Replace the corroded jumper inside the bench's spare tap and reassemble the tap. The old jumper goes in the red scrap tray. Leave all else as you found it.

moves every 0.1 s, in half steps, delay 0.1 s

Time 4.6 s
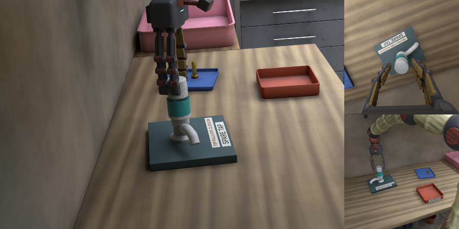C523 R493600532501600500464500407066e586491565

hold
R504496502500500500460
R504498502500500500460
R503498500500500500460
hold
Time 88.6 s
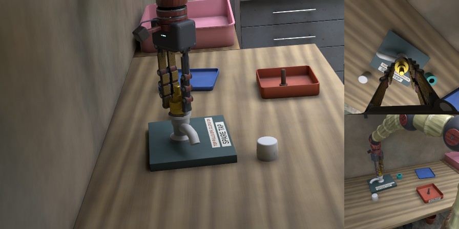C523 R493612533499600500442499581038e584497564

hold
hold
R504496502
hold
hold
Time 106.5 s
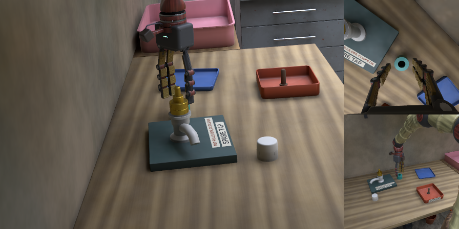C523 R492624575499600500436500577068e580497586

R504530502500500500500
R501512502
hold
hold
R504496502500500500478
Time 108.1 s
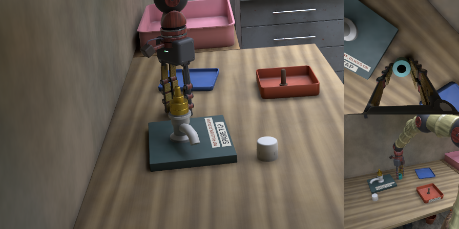C523 R492633575500600500436500577049e579503586

R502436499
R505416496
R503398485
R505396474
R504402454500500500500
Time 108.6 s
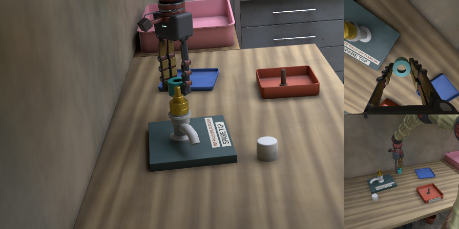C523 R492615573500600500436500577049e582492585

R503410439
R504424424
R504436414
R506452407
R505464402
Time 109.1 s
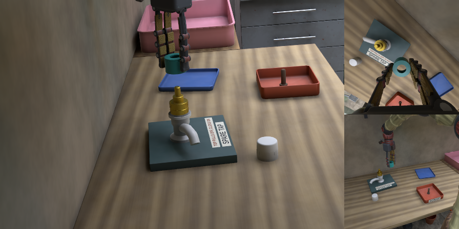C523 R492596555500600500436500577049e587483578

R506480404
R505492412
R504504436
R503512462
R503506485
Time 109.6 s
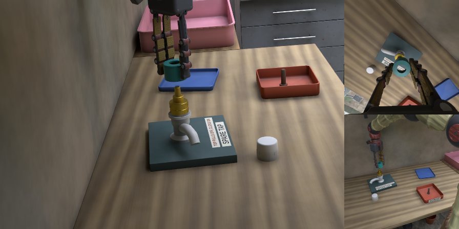C523 R493594534500600501436499577049e588487566

R503498498
hold
hold
R504506502
R504516502
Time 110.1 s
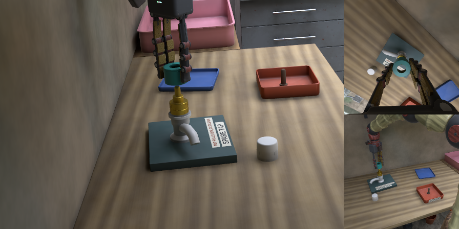C523 R493595532500600500436500577049e587488565

R504528502
R503532500
R504540502
R504540502
R504540502
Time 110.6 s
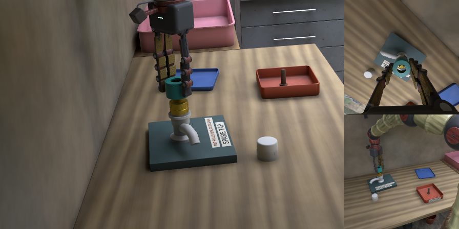C523 R493604532500600500436500577049e586492564

R504538502
R503532500
R501522502
R504510502
hold
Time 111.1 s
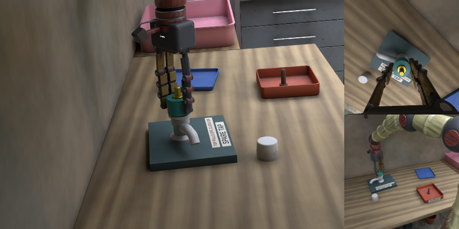C523 R493613532500600500436500577049e584498564

hold
R504496502500500500517
hold
hold
hold
hold
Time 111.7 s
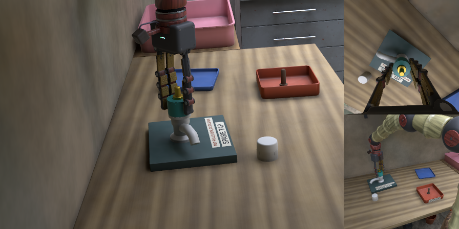C523 R493613532500600500436500577050e584498564

hold
hold
hold
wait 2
R503482500498498501500
R503464500
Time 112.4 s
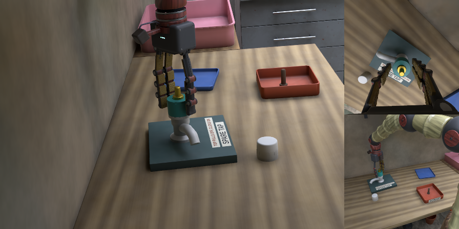C523 R493613532500600500436500577066e584498564

R504434502500498500500
R507416502500496500500
R512404499500496500500
R527414492500496500500
R556452477500496500500
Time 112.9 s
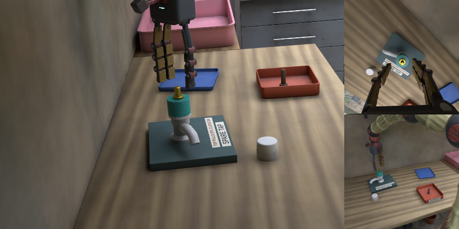C523 R494596532500600500434500575066e587488565

R583494463502496499500
R598524457502496499500
R595532456500496500500
R593540460499496498500
R592544462499496498500
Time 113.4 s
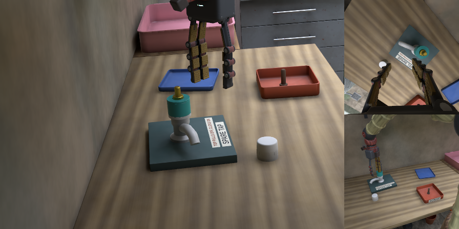C523 R515597522499600500431499572066e598475561

R589550464499496498500
R583556463500496500500
R571564470500496500500
R556566477500496500500
R533554487499496498500
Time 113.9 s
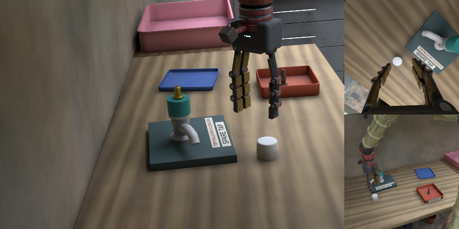C523 R535613513499600500428499570066e605474554

R516538495
R506518501
hold
hold
hold
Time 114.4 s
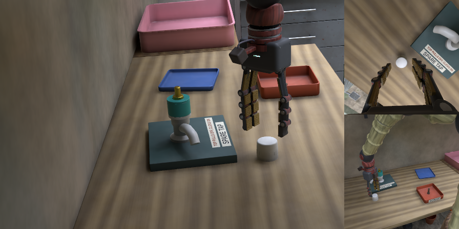C523 R537620512500600500427500569066e604478552

R503508500
R503522500
R503542500
R503550500
R504546502
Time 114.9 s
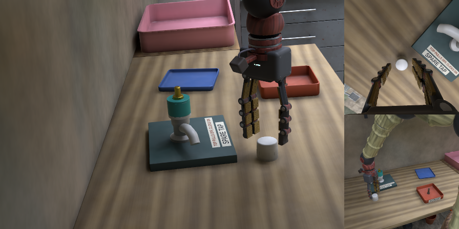C523 R537625512500600500427500569066e603481551

R503530500
R501512502
hold
hold
R503496500500500500460
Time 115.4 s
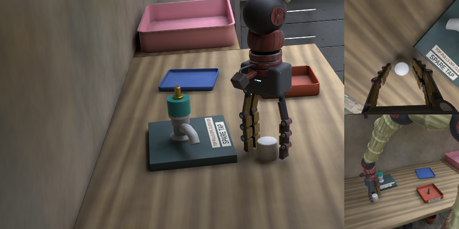C523 R538633512500600500427500569066e601486549

R503496500500500500460
R503496500500500500460
hold
hold
R502496503500500500460
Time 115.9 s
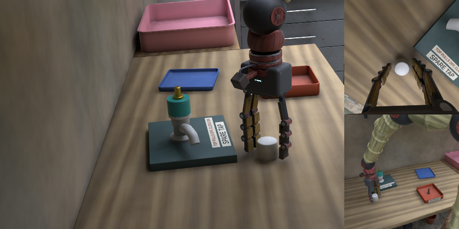C523 R538633512500600500427500569062e601486549

R501496502500500500460
R501496502498500501460
R503496500498500501460
R504496502501500502490
R503496500501500502490
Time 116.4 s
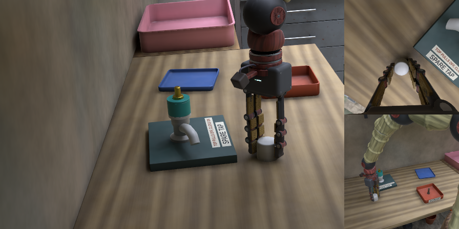C523 R538633512500600499427500569042e601486550

R503496500500500500490
hold
hold
hold
hold
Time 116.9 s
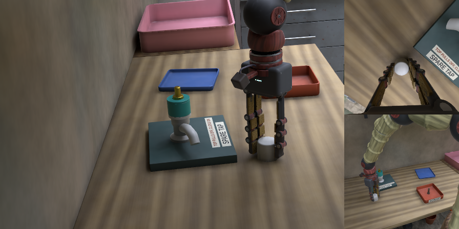C523 R538633512500600500427500569041e601486549

hold
R501480502
R501460502
R501430502
R501410504
R486394511
R468394517
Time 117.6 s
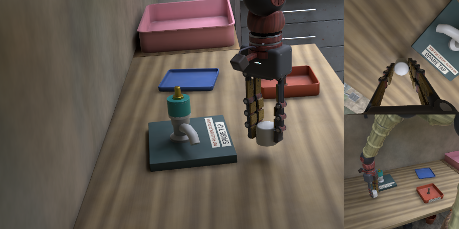C523 R537621512499600499427500569041e604478552

R446404529
R429418535
R418434541
R412446543
R407456547
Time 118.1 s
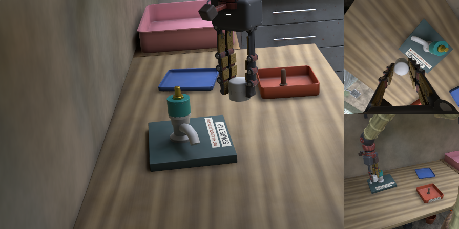C523 R525600518500600499427500569041e603472559

R404466546
R407480547
R416490542
R439500532
R463506521
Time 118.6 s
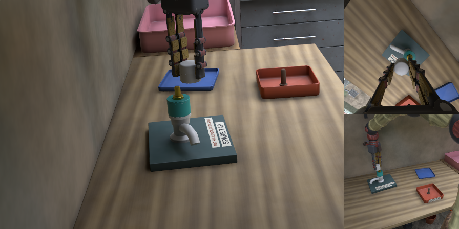C523 R498593530501600500427501569041e591483564

R485504509
R498498504
hold
hold
R504506502
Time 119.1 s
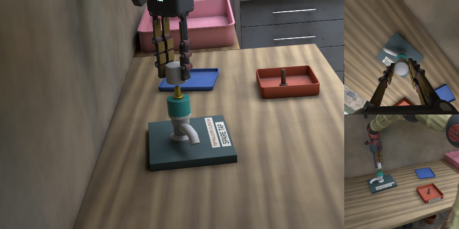C523 R493594532500600500427500569041e588488565

R502516503
R501522502
R501520502
R504522502
R504524502
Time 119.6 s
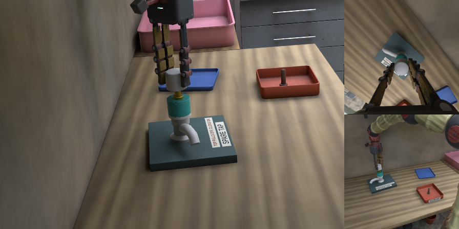C523 R493598532500600500427500569041e586490565

R503526500
R503522500
R503526500
R503532500
hold
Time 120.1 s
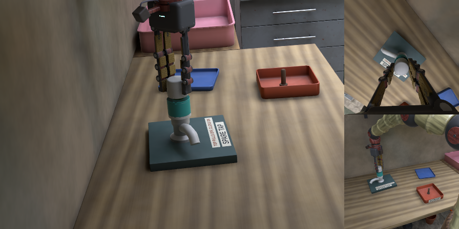C523 R493602533500600500427500569041e585493565

R503534500
hold
hold
R503524500
R504514502
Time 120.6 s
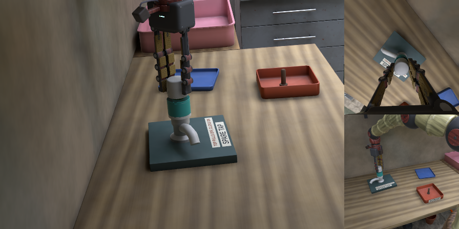C523 R493602532500600500427500569041e585495564

R504504502
R504494502
hold
hold
R503494500500498503521
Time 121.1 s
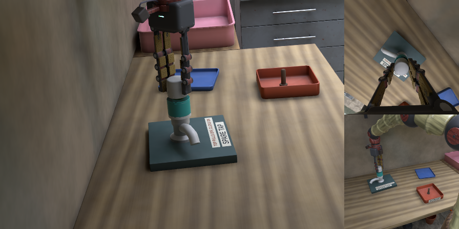C523 R493602532500600500427500569041e585493565

hold
hold
hold
R504492502
hold
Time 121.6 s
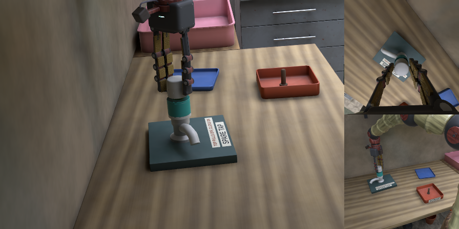C523 R492602532499600500427500568052e586492565

hold
hold
hold
hold
R504480502
R505458504
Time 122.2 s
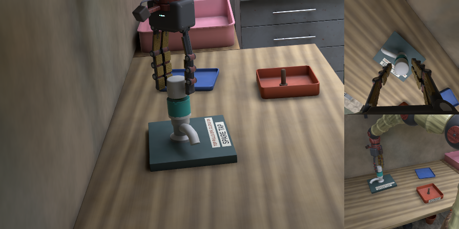C523 R493602532499600500427500568062e586491565

R511426504
R525410509
R552416518
R583440529
R601468536
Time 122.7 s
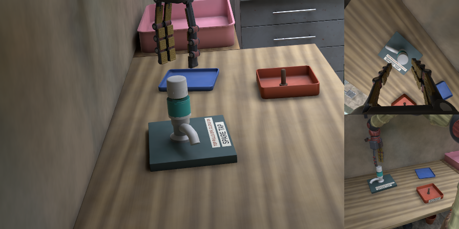C523 R495587533499600500427499568062e593478567

R598482535
R578494528
R552498518
R526500508
hold
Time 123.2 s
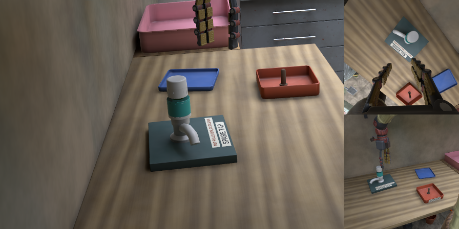C523 R518581541498600499427499568062e607461572

Re482506493
hold
R505496504
R505496504
R501496502
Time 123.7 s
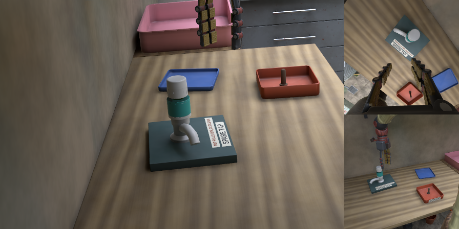C523 R519582541499600500427500568062e607460572

R486498495
R466500489
R437504478
R415508472
R407520468
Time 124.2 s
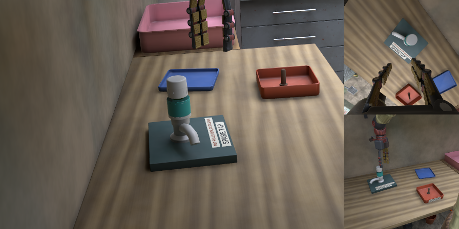C523 R512582539499600500427500568062e602465570

R412530472
R441534480
R470530491
R493514498
hold
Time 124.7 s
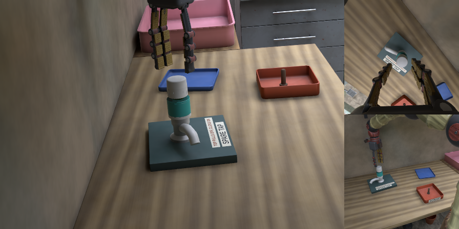C523 R493591532500600500427500568062e588485566

R504496502
hold
hold
hold
hold
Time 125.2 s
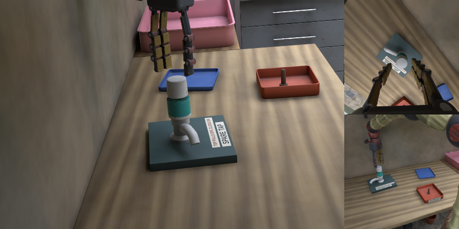C523 R493591532499600500427500568062e588486565

R504496502
hold
hold
R503506500
R504518502
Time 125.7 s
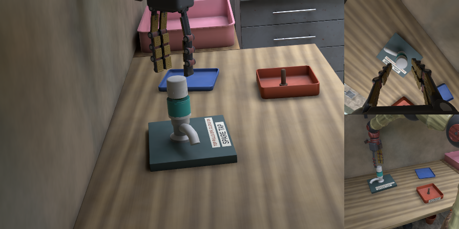C523 R493592532499600500427500568062e588486565

R504534502
R502540503
R504538502
R504526502
R503510500
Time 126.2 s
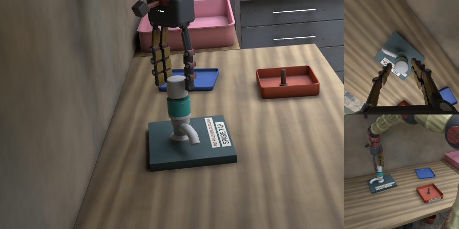C523 R493600532500600500427500568062e586490565

hold
R504496502
R504496502500500500460
R504496502500500500460
R504496502500500500460
R504496502
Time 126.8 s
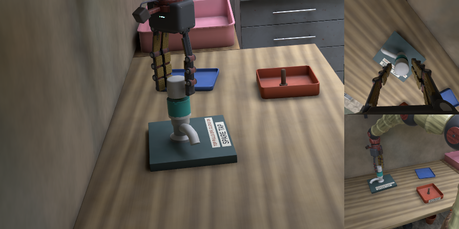C523 R493602532499600500427500568062e586492565

hold
R504494502500500500460
R504496502500500500460
R503496500500500500460
R501496502500500500490
